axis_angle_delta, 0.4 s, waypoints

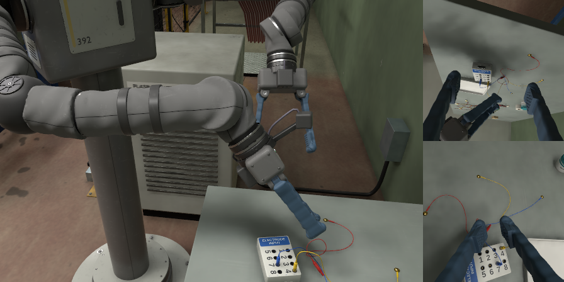R 773 53 105, 60 30 -74, 73 -59 35, 21. L 609 155 136, 51 -40 -76, 62 78 0, 98. Camera 1034 -351 553, -68 51 -53, 60 80 -1

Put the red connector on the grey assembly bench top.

right position: 0.8 0.7 -1.4; rotation: 0.37 0.22 -0.90 20.8; gripper: 1.8
left position: -2.5 4.7 2.1; rotation: 0.26 0.96 -0.13 0.9
